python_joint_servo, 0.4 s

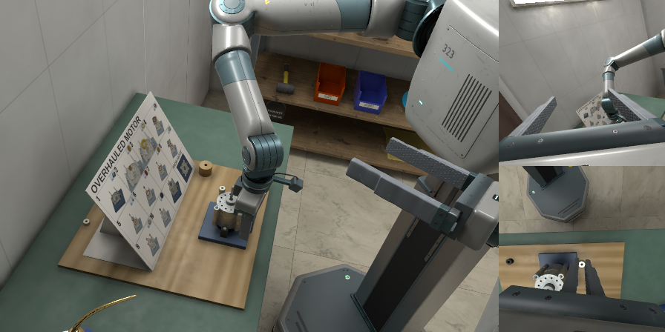R joints 84 21 -115 109 -106 66 -47, 505 -61 929, 1 0 -100, 66 75 1, 15. L joints 30 27 24 143 -85 85 -15, 460 190 1391, 48 -87 -7, -85 -45 -27, 128. Torso joints 875. Base. Camera 840 540 1783, -34 -65 -68, -93 35 13
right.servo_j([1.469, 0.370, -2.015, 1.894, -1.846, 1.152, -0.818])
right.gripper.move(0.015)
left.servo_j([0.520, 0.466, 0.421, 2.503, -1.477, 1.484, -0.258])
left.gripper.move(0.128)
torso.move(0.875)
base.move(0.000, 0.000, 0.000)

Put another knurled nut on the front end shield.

right.servo_j([1.607, 0.434, -2.109, 1.985, -1.777, 1.076, -1.829])
right.gripper.move(0.000)
left.servo_j([0.518, 0.466, 0.421, 2.504, -1.477, 1.484, -0.259])
